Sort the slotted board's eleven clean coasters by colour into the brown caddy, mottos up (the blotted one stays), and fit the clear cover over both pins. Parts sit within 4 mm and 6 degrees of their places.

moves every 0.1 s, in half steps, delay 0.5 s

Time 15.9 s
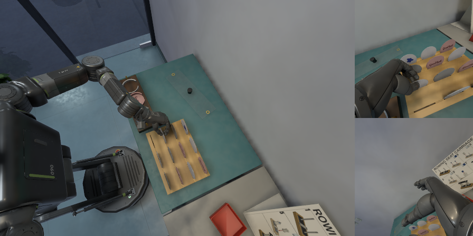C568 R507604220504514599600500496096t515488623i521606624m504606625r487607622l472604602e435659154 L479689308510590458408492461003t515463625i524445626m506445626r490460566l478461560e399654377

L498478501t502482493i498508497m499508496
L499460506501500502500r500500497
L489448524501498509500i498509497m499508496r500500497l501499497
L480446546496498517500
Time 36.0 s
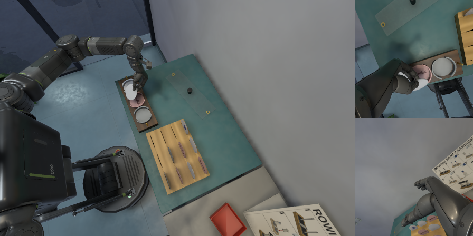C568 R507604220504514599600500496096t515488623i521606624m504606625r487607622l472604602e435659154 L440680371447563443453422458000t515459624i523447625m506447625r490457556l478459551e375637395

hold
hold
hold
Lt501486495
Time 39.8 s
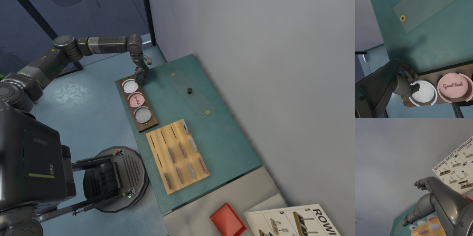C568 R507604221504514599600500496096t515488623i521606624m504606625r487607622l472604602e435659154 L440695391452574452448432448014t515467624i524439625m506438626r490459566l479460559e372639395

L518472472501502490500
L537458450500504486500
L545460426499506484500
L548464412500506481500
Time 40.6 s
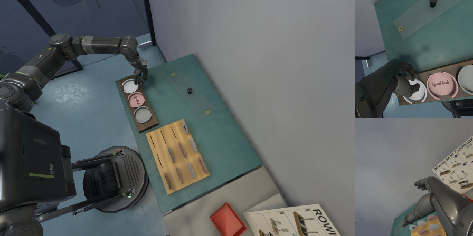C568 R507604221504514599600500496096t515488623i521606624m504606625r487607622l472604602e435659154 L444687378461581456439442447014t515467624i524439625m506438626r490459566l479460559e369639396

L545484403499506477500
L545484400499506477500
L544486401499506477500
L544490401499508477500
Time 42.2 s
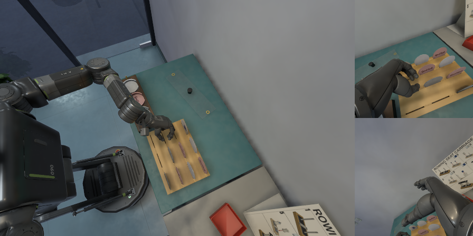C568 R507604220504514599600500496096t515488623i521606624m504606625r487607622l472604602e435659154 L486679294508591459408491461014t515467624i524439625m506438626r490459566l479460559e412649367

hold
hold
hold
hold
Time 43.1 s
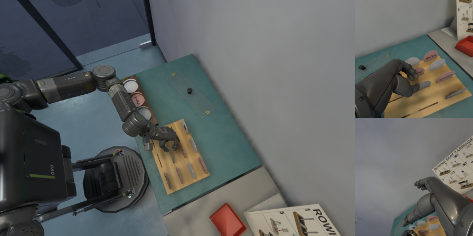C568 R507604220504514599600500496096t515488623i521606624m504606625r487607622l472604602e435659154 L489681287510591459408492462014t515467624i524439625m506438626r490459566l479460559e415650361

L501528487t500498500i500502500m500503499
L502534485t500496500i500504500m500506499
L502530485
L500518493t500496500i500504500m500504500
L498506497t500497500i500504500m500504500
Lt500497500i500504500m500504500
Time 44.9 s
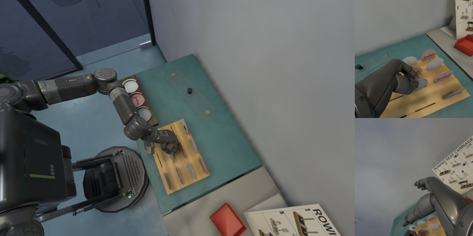C568 R507604220504513599600500496096t515488623i521606624m504606625r487607622l472604602e435659154 L489681286506591458409488461000t515459623i523447625m506447625r490459563l479460557e416649361

L460502571493494538500
L460502571493496538500
L458506572493496538500r499499498l500499498
L458508572495494537500
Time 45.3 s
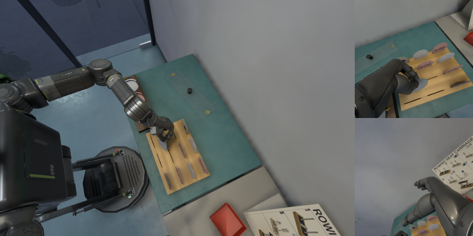C568 R507604220504514599600500496096t515488623i521606624m504606625r487607622l472604602e435659154 L480677301486587454417464457000t515459623i523447625m506448625r490460560l479460555e411645369

L456512576495494537500
L453518580495494537500e475484528
L454524577495494534500t501486495r500499499e473480529
L462530562496496524500e475492523
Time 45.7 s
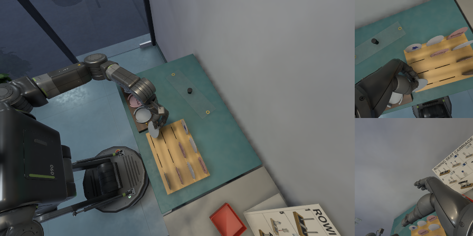C568 R507604220504514599600500496096t515488623i521606624m504606625r487607622l472604602e435659154 L471677316465578448432440457000t515459623i523447625m506448625r490459558l479459553e406644374

L472532542498498511500
L485520521
L494506509
hold
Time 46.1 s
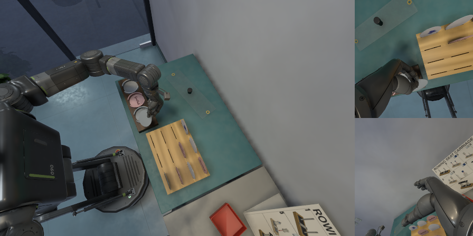C568 R507604220504514599600500496096t515488623i521606624m504606625r487607622l472604602e435659154 L461680331448564443453423457000t515459623i523447625m506448625r490458556l478458551e401642380

hold
L498514501498502504500
L498532501491502508500
L500538500488502510500
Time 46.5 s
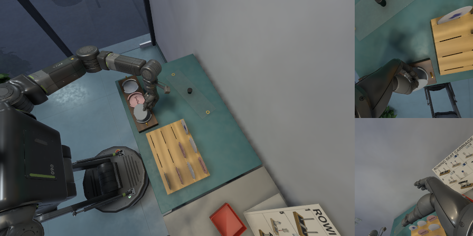C568 R507604220504514599600500496096t515488623i521606624m504606625r487607622l472604602e435659154 L456685339444558441460419458000t515460624i523447625m506448625r490457556l478458551e398643382

L499534503487500513500t501489496i499506498m500505497
L499528503487500513500t500496499i500502499m500502499
L499522503488500510500t500501500i500499500m500499500
L498512501493500507500t500501500
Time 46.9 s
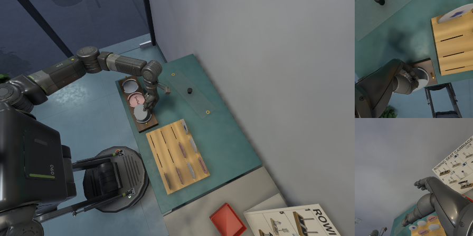C568 R507604220504514599600500496096t515488623i521606624m504606625r487607622l472604602e435659154 L456688339442555440462417460000t515460624i523447625m506448625r490457556l478458551e399645381

Lt500502500i500498500m500498500
Lt500502500i500498500m500497500
Lt500506500i500494500m500493500r500501501l500501501
Lr500503503l501502503
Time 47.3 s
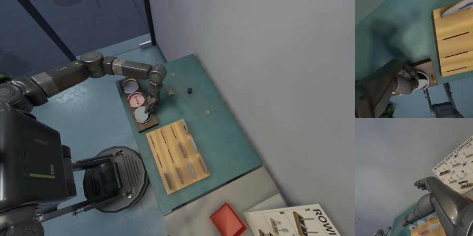C568 R508604220504514599600500496096t515488623i521606624m504606625r487607622l472604602e435659154 L457694339437544435469410469000t515461624i524447625m506447625r490457556l478458551e401648377

Lr500502506l501502505
Li500498500m500497501l500501504
Lm500497501r500500503
L499500503506500494500m500496501r500500502l500500502
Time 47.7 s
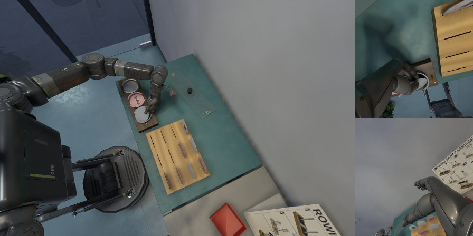C568 R507604220504514599600500496096t515488623i521606624m504606625r487607622l472604602e435659154 L456695339437542435471409470005t515464624i524444625m506444625r490458556l478459551e402649377

L502500506517500482500m500496501r500500502
L504500510526500474500r500500502l501500502
L505500508528500473500m501495502r500500502
L506500510524500475500r500500502l500500502
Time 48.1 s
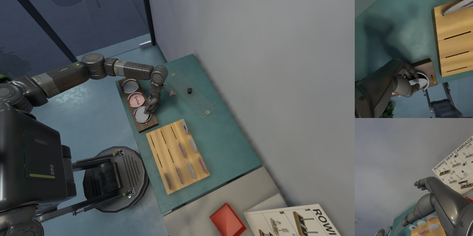C568 R507604220504514599600500496096t515488623i521606624m504606625r487607622l472604602e435659154 L456695339437542435471409470012t515467624i524439625m506441624r490460562l478461556e402649377

L512500516520500480500r500500502
L517496520513500487500l500500501
L520486523508500490500m500501499
L512478516507500493500m499502499
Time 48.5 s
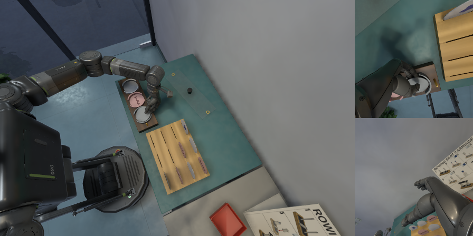C568 R507604220504514599600500496096t515488623i521606624m504606625r487607622l472604602e435659154 L458696341445561444457421456014t516468624i524439625m506438625r490460564l479461558e398647381

L496474500507500493500m499502499
L481486486506500494500
L474506478m500501500e487500509
L484506479500500496500
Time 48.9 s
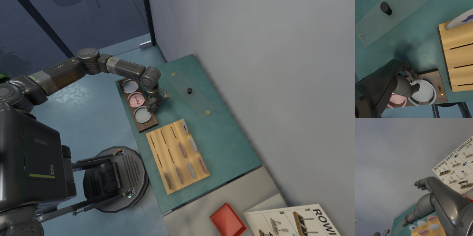C568 R507604220504514599600500496096t515488623i521606624m504606625r487607622l472604602e435659154 L462695345452573451449432448015t516468624i524439625m507436626r490460566l478461559e397645382

L506482484499502491500
L531460478500506481500
L552450455499510472500
L563454436499510465500
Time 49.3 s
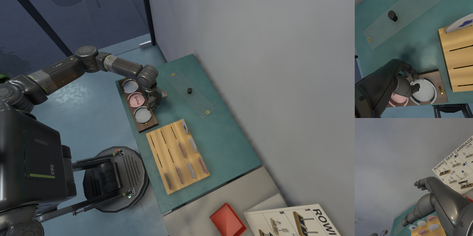C568 R507604220504513599600500496096t515488623i521606624m504606625r487607622l472604602e435659154 L460693343455577454447436445014t516468624i524439625m506438625r490460566l478461559e395644384

L564464426500510462500
L563472424499510461500
L563476420499510461500
L563482420499510461500e533506467
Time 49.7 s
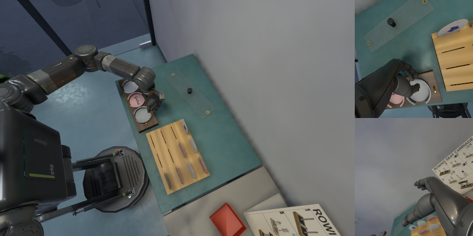C568 R507604220504514599600500496096t515488623i521606624m504606625r487607622l472604602e435659154 L466687337464582455437443447014t516468624i524439625m506438625r490460566l478461559e398642382

L561488416499510461500e535508461
L562492415500510462500e536514456
L561498414499510465500e538520448
L554504425499506472500e534516450
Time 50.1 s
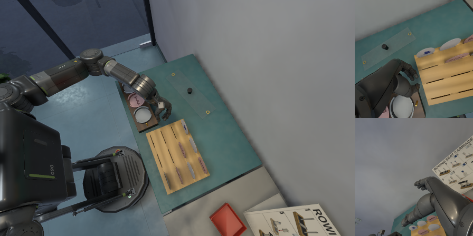C568 R507604220504514599600500496096t515488623i521606624m504606625r487607622l472604602e435659154 L481681320484589457420463453014t516468624i524439625m506438625r490460566l478461559e405643376

L542508440499504484500e531512452
L526508462
L510504482
L501500497499498498500
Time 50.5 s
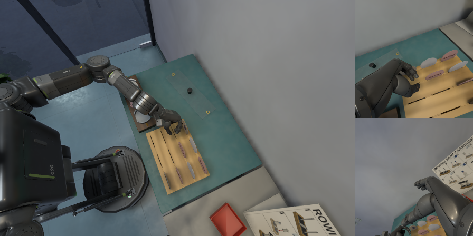C568 R507604220504514599600500496096t515488623i521606624m504606625r487607622l472604602e435659154 L496680302505590457409486460014t516468624i524439625m506439625r490460566l478461559e413646367

hold
hold
L500512496
L500528488t499499500i500502500m500503500
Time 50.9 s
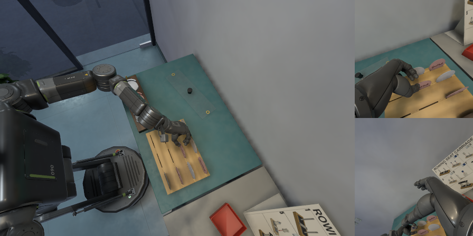C568 R508604220504514599600500496096t515488623i521606624m504606625r487607622l472604602e435659154 L503682293510590457408492462014t516468624i524439625m506439625r490460566l478461559e418647359

L501536483t499496500i500504500m500505500
L500532486i500504500m500505500
L500518493t500496500i500504500m500505500
L499506498t500497500i500505500m500505500
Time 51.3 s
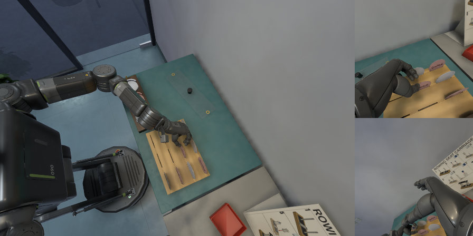C568 R507604220504514599600500496096t515488623i521606624m504606625r487607622l472604602e435659154 L503683292511590457408493461014t516468624i524439625m506439625r490460566l478461559e418648359

Lt500497500m500505500
Lt500497500i500505500m500504500
hold
L498494501t501495498i499502499m500503498
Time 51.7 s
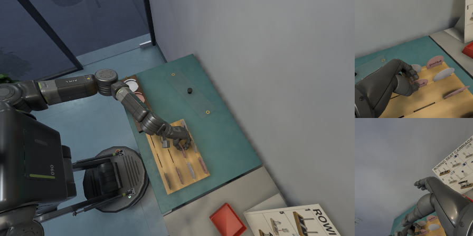C568 R508604220504514599600500496096t515488623i521606624m504606625r487607622l472604602e435659154 L503689289511590457408492461006t515464624i524443625m506444625r490460566l478461559e418652356

L498476501t501488496i498504498m499505497r500500497l501500498
L497456507t502483493i498506496m499507495
L481446526r500500497l501499497e492472529
L461448551t502485494i499508497m500508496r500500497e477474553
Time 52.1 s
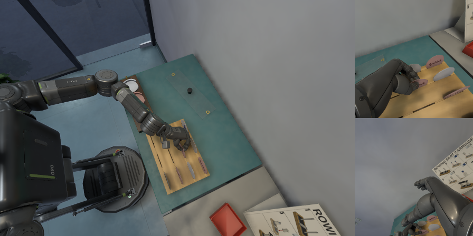C568 R507604220504514599600500496096t515488623i521606624m504606625r487607622l472604602e435659154 L503690289511590457408492461000t515462625i524448626m506448626r490460566l478461559e418652356

L445460573498498508500l501500498e462478567
L433478585497498518500r500500497l500500498e453484568
L431488589496496527500r500500497l500500498e452484562
L432494591494494535500e453482553
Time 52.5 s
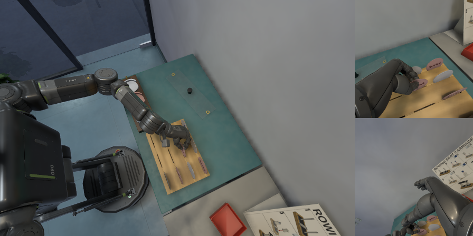C568 R508604220504513599600501496096t515488623i521606624m504606625r487607622l472604602e435659154 L502683291511590457408492461000t515460623i523447625m506448625r490460563l479460557e418648358

L433498588493494538500r500499497l500499498
L433498585494494539500
L434502582494494539500
L437502583493494540500r500499499l500499498
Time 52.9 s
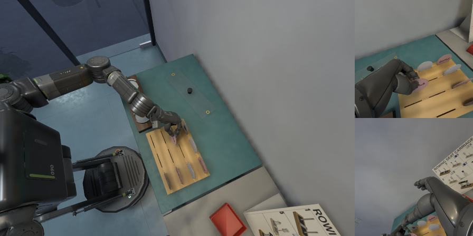C568 R507604221504514599600500496096t515488623i521606624m504606625r487607622l472604602e435659154 L489677308502589455410482459000t515460623i524448625m507448625r490460560l479460555e408644373

L438506582493494540500
L438508582494496539500
L435510584494496539500r499499499e469488522
L435512584494494539500e471486521
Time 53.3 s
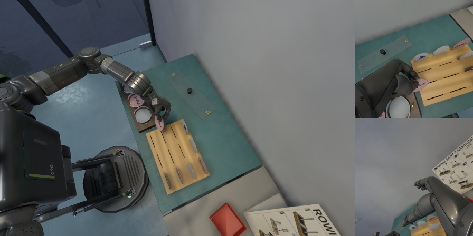C568 R507604220504513599600500496096t515488623i521606624m504606625r487607622l472604602e435659154 L475677326481585451421457456000t515460623i524448625m507448625r490459557l478459553e399641382

L434518587495494537500
L436524581495494534500
L446530568496496524500
L462530545499498513500
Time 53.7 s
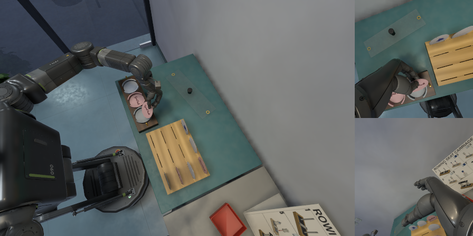C568 R507604220504514599600500496096t515488623i521606624m504606625r487607622l472604602e435659154 L461678343460573445439434456000t515460623i524448625m507448625r490458557l478458551e392640387

L479518523
L493504507501500502500
hold
hold
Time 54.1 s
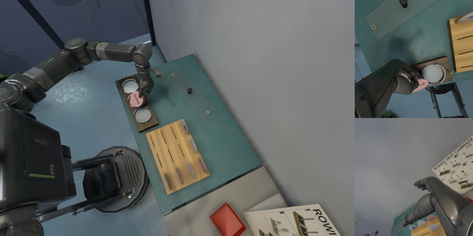C568 R507604220504514599600500496096t515488623i521606624m504606625r487607622l472604602e435659154 L447683359447560441458420457000t515460623i524448625m507448625r490458556l478458551e385639391

hold
L501518502496506505500
L501536502491510508500
L501542502488506510500
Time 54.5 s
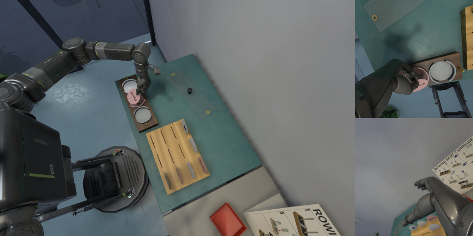C568 R507604220504514599600500496096t515488623i521606624m504606625r487607622l472604602e435659154 L445685362445559440460419457000t515460623i524448625m507448625r490458556l478458551e383640391

L502536503487502513500t501489496i498506498m499506497r500499500
L499530503487500513500t500496499i499502499m500502499r500499500
L498524501489500512500t500501500i500499500m500499500r500501500
L498512501493500507500t500501500r500501500
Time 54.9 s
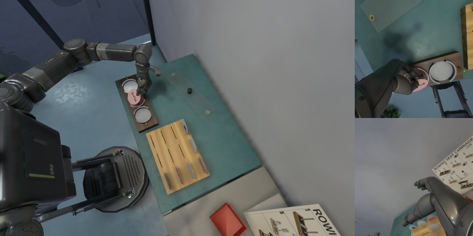C568 R507604220504514599600500496096t515488623i521606624m504606625r487607622l472604602e435659154 L445689362441555441461417461000t515460623i524448625m507448625r490458556l478458551e385642390

Lt500502500i500498500m500498500
Lt500502500i500497500m500498500
Lt500506500i500493500m500493500r500500501l500501501
Li500493500m500491500r500502503
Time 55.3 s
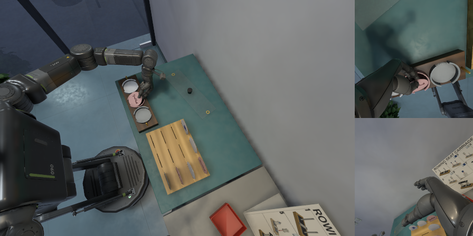C568 R507604220504514599600500496096t515488623i521606624m504606625r487607622l472604602e435659154 L445695363436544437469410469000t515461624i524447625m507448625r490457556l478458551e390646386

Lt500503500m500490500r500501506l501502505
Lm499490501l501501503
Lm499490502r500500503l501501506
L500500504509500492500i500498501m499489503r500500502
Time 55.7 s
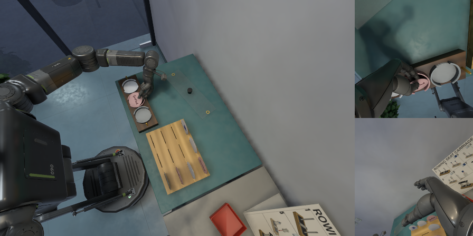C568 R507604220504514599600500496096t515488623i521606624m504606625r487607622l472604602e435659154 L445696362436542436470409470004t515464624i524444625m507446625r490458556l478458551e391646386

L503498508520500480500m499489503r500500502l500501504
L504498510528500473500m500489503r500500502l500500502
L504502510527500471500m500490504r500500502
L508502512523500476500i500501500m500494503r500500502
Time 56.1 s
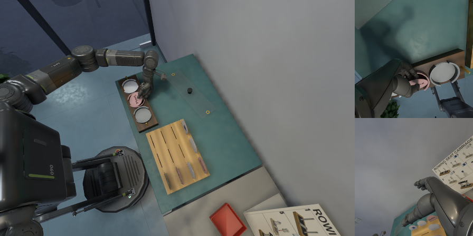C568 R507604220504513599600500496096t515488623i521606624m504606625r487607622l472604602e435659154 L445695362436543436470409470011t515467624i524439625m506443623r490459562l479460555e391646386

L514502517517498482500m501494502
L521494522513498487500i500501499m501496501
L522484524508500490500m501500500e507480503
L509476511506500491500m500504500e499482506
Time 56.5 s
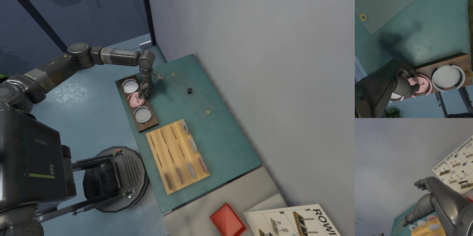C568 R507604220504514599600500496096t515488623i521606624m504606625r487607622l472604602e435659154 L447696364445563446455422456015t515467624i524438626m505437625r490460564l478461559e384644390

L491476496507500493500m500506498
L479492482
L476512477m500503499
L490504480500500496500
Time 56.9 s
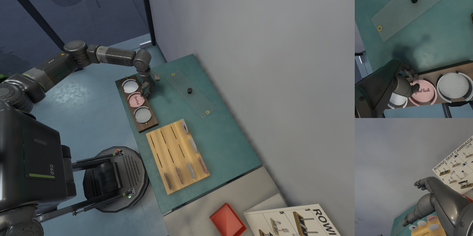C568 R507604220504514599600500496096t515488623i521606624m504606625r487607622l472604602e435659154 L451695368452574452448432448017t515467624i524439625m506432627r490460566l478461559e383642391

L512478485499502491500
L539460475499504487500
L559456458498506482500
L571460443499506477500
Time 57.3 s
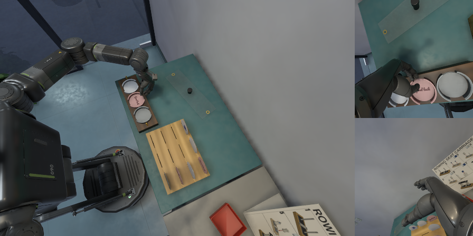C568 R507604220504514599600500496096t515488623i521606624m504606625r487607622l472604602e435659154 L448694365454577455446436446014t515467624i524439625m506438625r490460566l478461559e380641392

L571468436498504475500
L572472430497506473500e546498475
L572476430499506472500e547498473
L569480430499506472500e546502471
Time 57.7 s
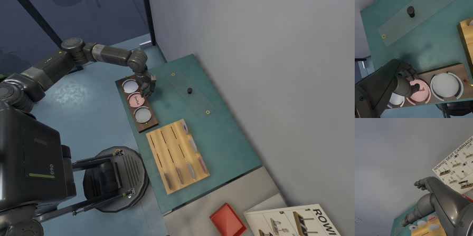C568 R507604221504514599600500496096t515488623i521606624m504606625r487607622l472604602e435659154 L456688360461580455438441448014t515467624i524439625m506438625r490460566l478461559e384640391

L568482428497506473500
L568484428499506472500
L570486427499506472500
L567490426497506473500
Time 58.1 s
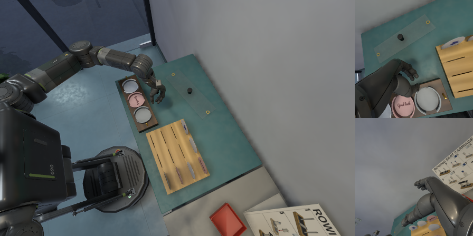C568 R507604220504514599600500496096t515488623i521606624m504606625r487607622l472604602e435659154 L472682345474586456426453451014t515467624i524439625m506438625r490460566l478461559e394640385

L569490425497506473500
L569494425498504475500e543506451
L568498424498504475500e543506449
L564502426499504477500
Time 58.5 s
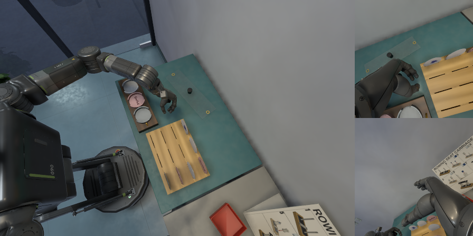C568 R508604220504514599600500496096t515488623i521606624m504606625r487607622l472604602e435659154 L488679330489589456416468456014t515467624i524439625m506438625r490460566l478461559e404642378

L561506428499504479500
L549512440499502487500
L533518455
L517514475
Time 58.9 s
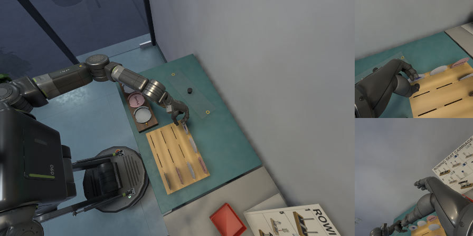C568 R507604220504514599600500496096t515488623i521606624m504606625r487607622l472604602e435659154 L504678313504589455410483460014t515467624i524439625m506438625r490460566l478461559e413644367

L504506491
hold
L497498502
hold
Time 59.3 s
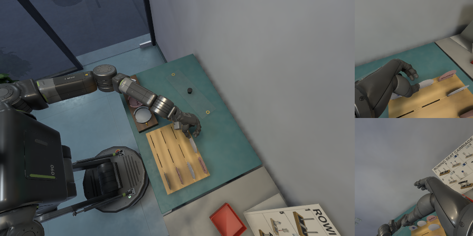C568 R508604220504514599600500496096t515488623i521606624m504606625r487607622l472604602e435659154 L515681300511588455408492462014t515467624i524439625m506438625r490460566l478461559e420646356

L500510496
L501524487m500502500
L502532485t500497501i500504501m500505500
L502530485m500505500
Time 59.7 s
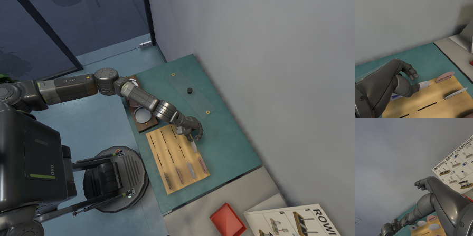C568 R507604220504514599600500496096t515488623i521606624m504606625r487607622l472604602e435659154 L516682299511588455408492461014t515467624i524439625m506438625r490460566l478461559e421646354

L500522488t500496500i500505500m500505500
L500508496502500499500t500494500i500507500m500505500
L498500501t500494500i500507500m500505500
Lt500495500m500505500
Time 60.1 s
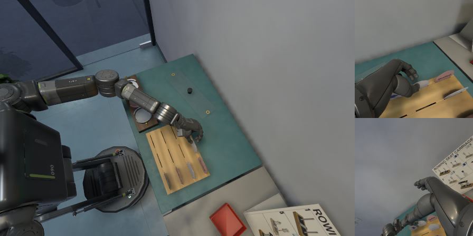C568 R508604220504514599600500496096t515488623i521606624m504606625r487607622l472604602e435659154 L517686297511588455408492461013t515467624i524439625m506440625r490460566l478461559e421648352

Lt500498499i499504499m500501499
L498496501t501491496i498506497m500503497r500500499l501500499
L499482503t501484493i498508496m499506496r500500497l501500497e504486502
L499462503t502481492i498508496m499508496e506476506
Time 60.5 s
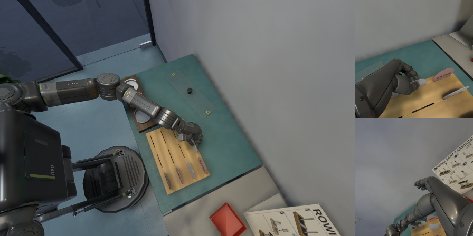C568 R507604220504514599600500496096t515488623i521606624m504606625r487607622l472604602e435659154 L517690295511589455408492461001t515462625i524446627m506446626r490460566l478461559e422650350

L491442515498500504500t502483494m499507497r500500497e504468514
L477434531498498511500r500500497l500500498
L458442553496498517500l500500498
L440462569497496521500r500500497l500499498
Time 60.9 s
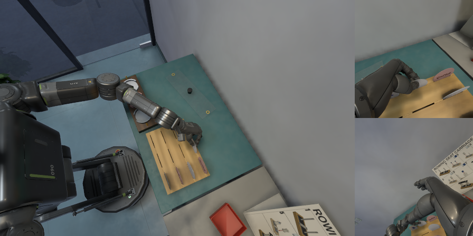C568 R508604220504514599600500496096t515488623i521606624m504606625r487607622l472604602e435659154 L517689295511589455408492461000t515461624i524448626m506447625r490460565l479461558e422649350

L430478580496496524500
L428486581497496525500m499508496r500499497l500499498
L427492580496496527500e460488556
L426496578496496527500e458488553
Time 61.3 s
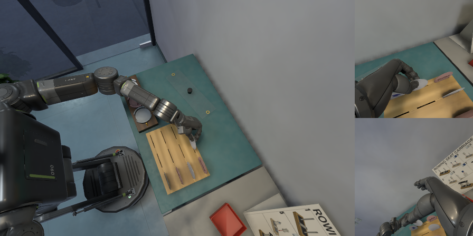C568 R507604220504513599600500496096t515488623i521606624m504606625r487607622l472604602e435659154 L513677301506589454409485460000t515460624i524448625m506447625r490460561l479460555e421643356

L427498580496496527500m500508496r500499498l500499498e457490549
L428500581497498528500
L427504582497498528500
L426504581497496528500r499499499
